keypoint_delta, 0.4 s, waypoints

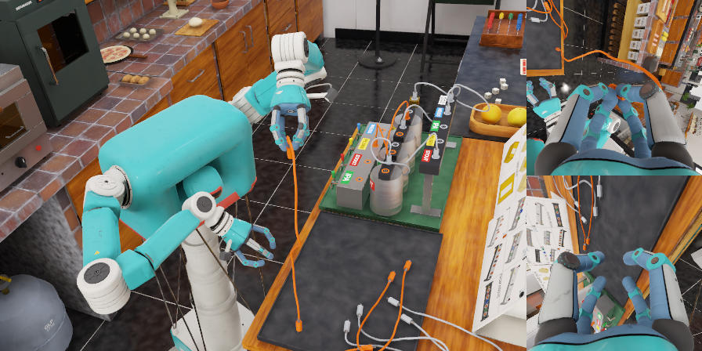R -100 971 978, 70 70 -13, -36 50 79, 37, tips 0 -25 123, 24 0 123, 0 25 123, -25 0 123. L -10 613 925, -8 69 -72, 61 -54 -58, 2, tips 0 12 121, 6 0 118, 0 -3 118, -14 0 123. Base. Camera 1138, -7 59 80, 99 11 0

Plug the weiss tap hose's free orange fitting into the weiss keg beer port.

R500500500498502504502498497t500500500i500500500m500500500r500500500 L532505557498502504503497498t500477484i474500478m500523479r537500469 B500500500
